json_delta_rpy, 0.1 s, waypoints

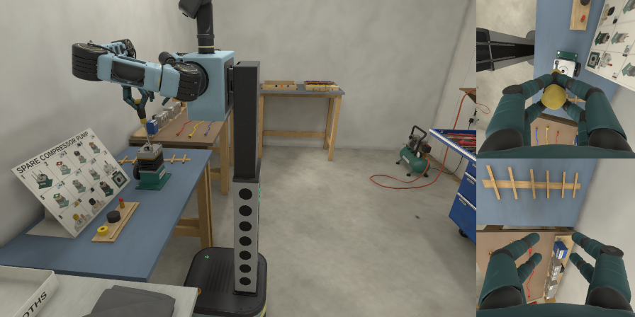R 404 -327 325, 36 -9 -93, 92 19 34, 46, tips 18 -31 131, 19 31 131, -19 31 131, -19 -31 131. L 344 19 383, -17 5 -98, 98 14 -16, 5, tips 19 9 130, 19 -12 130, -19 -11 130, -19 7 130. Base. Camera -204 1111 667, 11 -90 -42, -99 -12 0

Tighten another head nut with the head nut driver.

{"right": {"position": {"x": -0.2, "y": -0.2, "z": -0.2}, "rotation": {"roll": 0.3, "pitch": 0.1, "yaw": 0.0}, "thumb": {"thumb_x": 0.0, "thumb_y": -0.4, "thumb_z": 0.0}, "index": {"index_x": 0.0, "index_y": -0.3, "index_z": 0.0}, "middle": {"middle_x": 0.0, "middle_y": 0.8, "middle_z": 0.0}, "ring": {"ring_x": 0.0, "ring_y": -0.9, "ring_z": 0.0}}, "left": {"position": {"x": -6.8, "y": -0.2, "z": 1.3}, "rotation": {"roll": -5.0, "pitch": -2.0, "yaw": -34.7}, "grip": 0.00, "thumb": {"thumb_x": 0.0, "thumb_y": -11.8, "thumb_z": -5.4}, "index": {"index_x": 2.0, "index_y": 19.0, "index_z": -9.0}, "middle": {"middle_x": 2.0, "middle_y": 19.4, "middle_z": -9.8}, "ring": {"ring_x": 2.0, "ring_y": -18.6, "ring_z": -9.9}}, "base": {"forward": 0.1, "left": -0.1, "turn_left": 0.0}}
